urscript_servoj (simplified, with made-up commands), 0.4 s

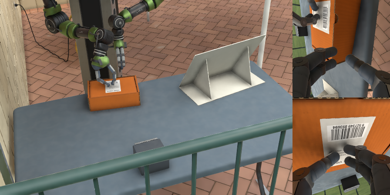R joints -60 9 88 -35 -94 -45, 402 187 840, 33 40 -86, -41 88 25, 7, tips 0 -11 145, 12 12 146, -12 12 146. L joints -50 -53 130 -11 -72 68, 238 219 849, 76 20 -62, -59 -16 -79, 14, tips 0 16 145, 12 -15 147, -12 -15 146. Torso joints 668. Base. Camera 2005 628 1876, -81 -13 -57, -12 99 -5
right: servoj([-1.0502, 0.1543, 1.5340, -0.6176, -1.6357, -0.7810])
right: rq_move(242)
right: set_thumb([0.000, -0.011, 0.145])
right: set_index([0.012, 0.012, 0.146])
right: set_middle([-0.012, 0.012, 0.146])
left: servoj([-0.8754, -0.9292, 2.2739, -0.1964, -1.2588, 1.1913])
left: rq_move(227)
left: set_thumb([0.000, 0.016, 0.145])
left: set_index([0.012, -0.015, 0.147])
left: set_middle([-0.012, -0.015, 0.146])
set_torso([0.668])
set_base([0.000, 0.000, 0.0000])

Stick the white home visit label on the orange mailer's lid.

right: servoj([-1.1149, 0.0854, 1.6374, -0.6194, -1.7012, -0.7493])
right: rq_move(238)
right: set_thumb([0.000, -0.013, 0.145])
left: servoj([-0.8754, -0.9285, 2.2752, -0.1964, -1.2610, 1.1907])
left: rq_move(226)
set_base([0.000, 0.000, 0.0002])
